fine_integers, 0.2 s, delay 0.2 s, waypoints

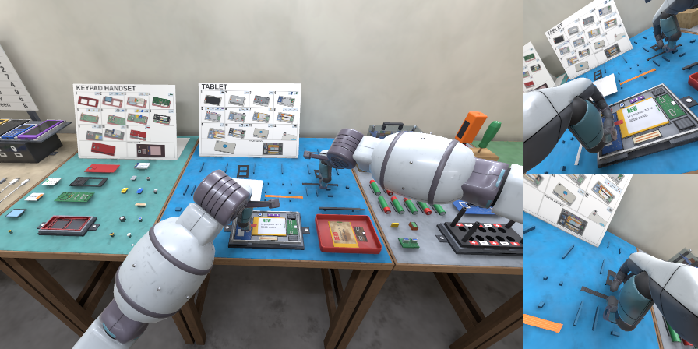R 915 -190 16, 5 4 -100, 99 -16 5, 3, tips 24 41 133, 27 75 135, 9 54 93. L 703 63 31, 6 -10 -99, -99 -12 -4, 0, tips 24 -49 133, 28 -65 135, 9 -56 78. Base. Camera 236 3 556, 80 3 -60, 4 -100 0
91488,-18987,1574,23868,20344,1033,286,2408,4140,13290,2673,7506,13524,884,5426,9292,70252,6280,3089,23232,-20557,1644,0,2416,-4927,13273,2810,-6452,13474,893,-5552,7833,0,0,0

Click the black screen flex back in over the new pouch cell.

91515,-18971,1212,23828,20404,1024,273,2401,4080,13274,2673,7538,13549,878,5403,9251,70244,6690,3780,23173,-20524,1629,51,2416,-5127,13273,2810,-6352,13474,893,-5552,8033,4,-42,2
